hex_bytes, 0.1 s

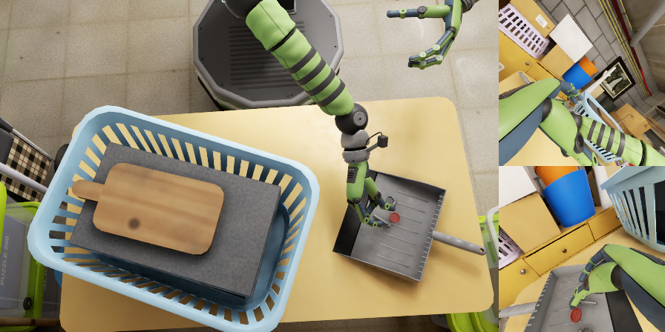R 277 1175 259, 64 58 -51, -61 -2 -79, 18, tips 17 18 147, 15 69 144, 6 33 80. L 300 949 615, -96 13 -26, -25 11 96, 118, tips 15 27 141, 23 -110 144, 6 -110 144. Camera 1242, -5 95 31, 100 5 0

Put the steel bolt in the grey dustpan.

82B80A702800800800BAF800800800800800800800800800800800800800800800000800800800800800800800800800
